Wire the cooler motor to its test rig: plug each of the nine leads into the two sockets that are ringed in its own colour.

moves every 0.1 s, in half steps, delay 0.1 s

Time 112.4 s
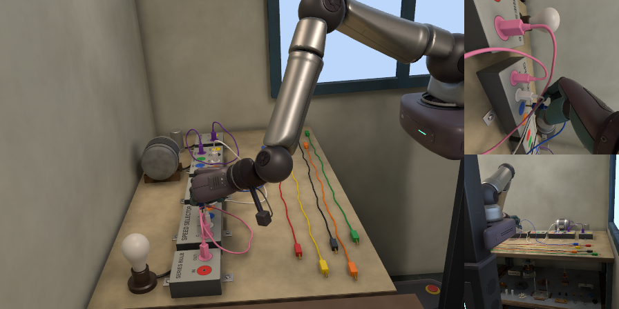C524 R472626463470566569405487471001t515536624i517559626m507545562r490543556l478542551e545525485

R514498499
R507500501
R504502501
R502506501
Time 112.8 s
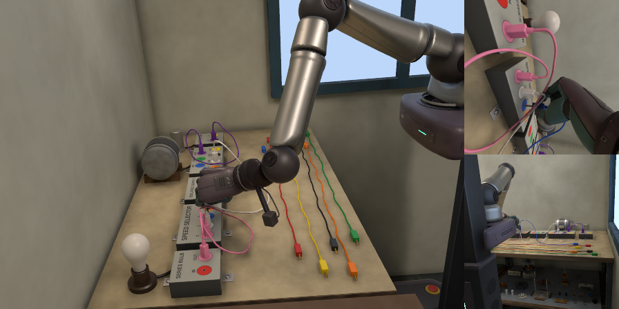C524 R474626462471566569405487471001t515536624i517559626m507545562r490543556l478542551e545524485

R502508501
hold
hold
hold
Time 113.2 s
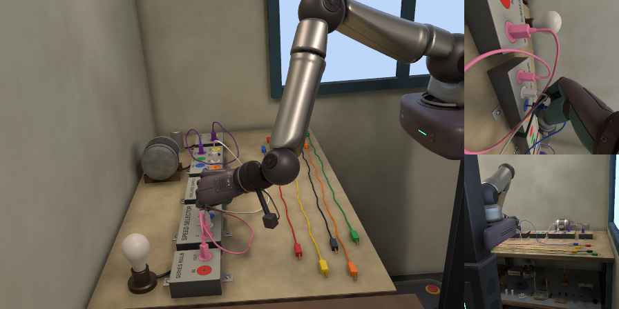C524 R475627462471566569405487472001t515536624i517559626m507545562r490543556l478542551e545525485

R502500504
hold
hold
hold
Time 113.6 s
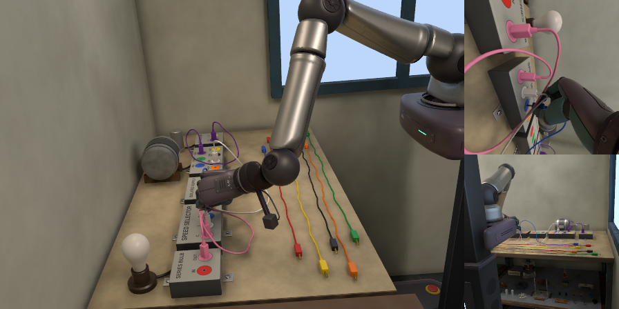C524 R475627462471566569405487472001t515536624i517560626m507545562r490543556l478542551e545525485

hold
R502504501t502516495i502483494
R503512500t502517494i502482493
R504518501
R507520501t502519493i502480492
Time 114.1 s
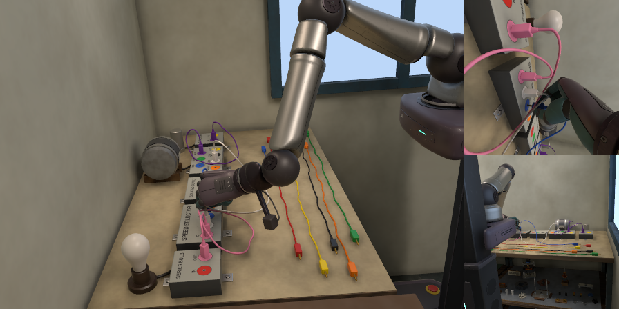C524 R474628462471566569405487472001t514536624i517560626m507545562r490543556l478542551e545526485

R509520502t503522491i503477490
R507520504t504526489i505473488
R509520505t504528487i504470485
R510522506t505530485i498468483
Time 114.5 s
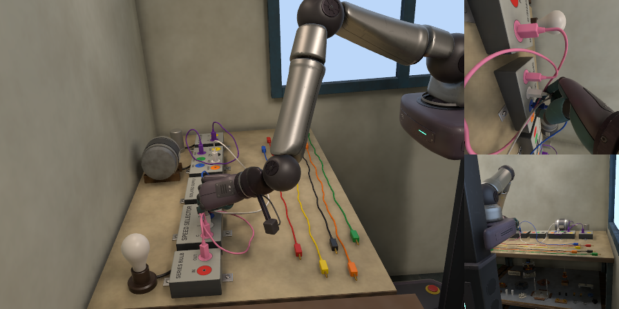C524 R475630462470566569405486472000t513538624i523559626m507545562r490543556l478542551e544527484

R509520505t508533484i504465481
R507522504
R510522504
hold
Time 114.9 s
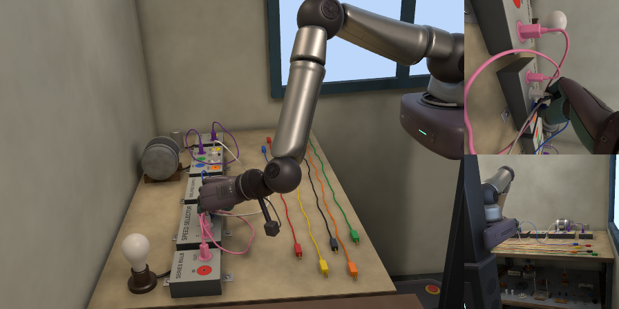C524 R475631462470566569405486472000t510538623i516559626m507545563r490543556l478542551e544528483

R506508505
R502498507
R500496506
hold
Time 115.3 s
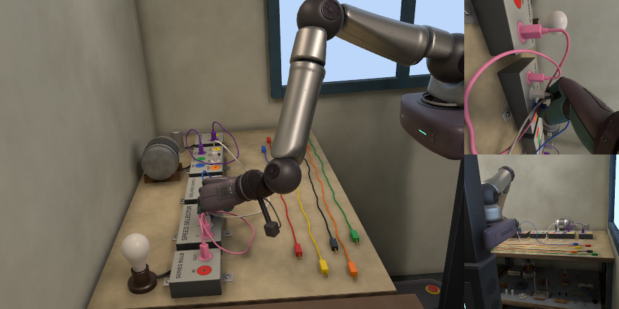C524 R475631462470567568405486472000t510538624i516559626m507545563r490543556l478542551e544528484

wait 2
R502498504t508531486i506468484m500500501r500500501l500500501
R502496504498500499500t506516493i503482492m500500502r500498503l500500503
R502494504490498496500t505499499i500498498m500499506r500499505l501498506
R502490507477498493500t504493501i499504500m499499510r500498505l501498507
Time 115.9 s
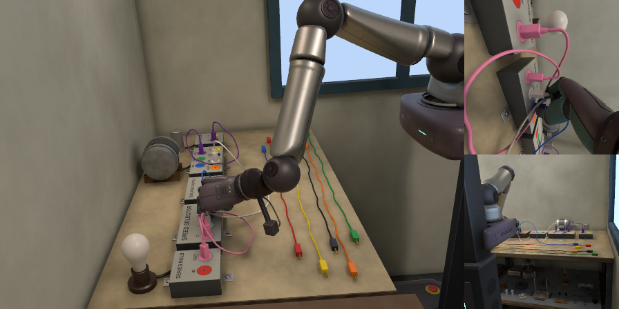C524 R475631462470567568405487472000t511537624i516559626m507545563r490543556l478542551e544528484

R501484508468496491500t503493501i498505500m499499510r500499504
R499478510464496490500t503493501i498504500m499499507r500500502l501499503
R499472510462494488500t501497500m500500503r500500502l500500501
R496464510462494488500i499500500r500500502l500500501e518462577
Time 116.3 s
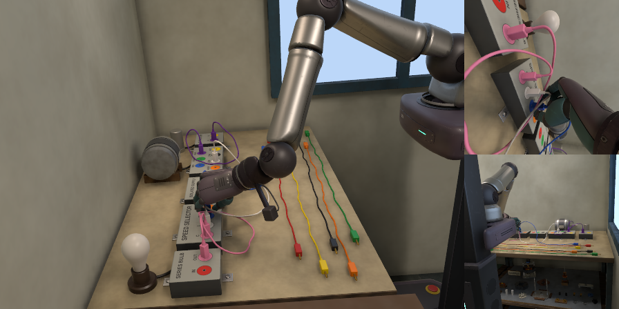C524 R475630463473577557405487472008t515530625i516564626m506543574r490541563l479539558e545523491

R496464510461494487500t499501500r500500502l500500501
R498470511462496488500i500499500m500500499r500500502
R498480509473498492500
Rr500499501
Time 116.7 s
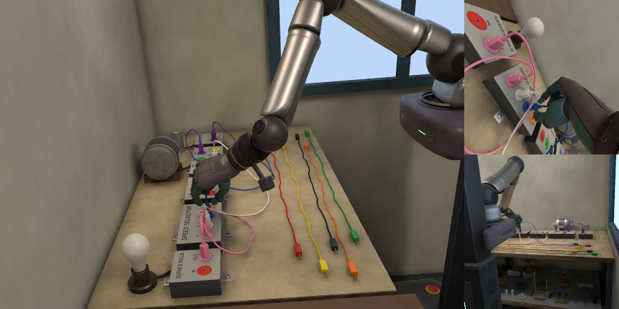C524 R474625463477589539405488471009t515529625i515564626m506543575r490541565l478539560e548517503

hold
R502498501
hold
hold
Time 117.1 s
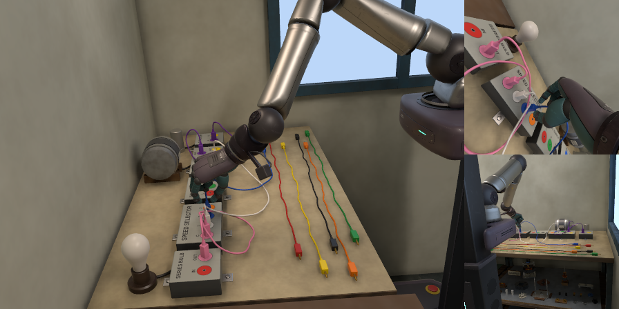C524 R474624464479592533405488472009t515530625i515564625m506543574r490540566l478539560e549516507

Rt500506500i501495500
R503500500
Ri500495500
Rt500503499i500497499
R504500501t501512496i502488496m500500498r500501498l501500498
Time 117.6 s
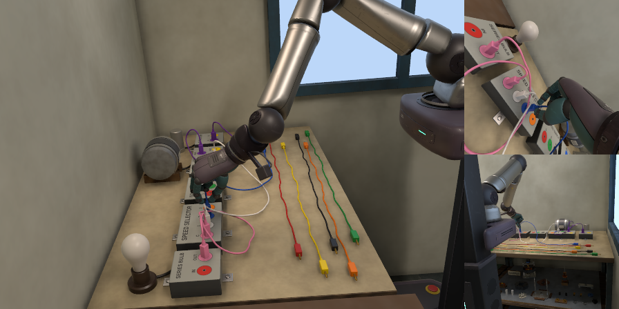C524 R474624463479592533405488472001t515535625i516559626m506543574r490540566l478539560e549516507

R504502501t500506498i501494498m500501500r500501500l500500499
R506506502t502515495i503486495m500500498r500501498l500500498
R506510502t503524489i504477489m500500497r500500497l500500497
R506512502t503526488i504475487
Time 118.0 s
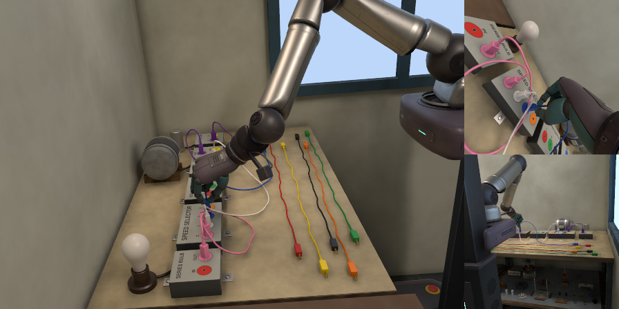C524 R474624463479592533405488472000t515539623i517555625m506544573r490541564l478539558e549516506

R507516504i504475487m500500497r500500497
R507518504m500500497r500500497l501501498
R508518507m500500497l501501498
R507518504i505475488m500500497r500500497l501501498
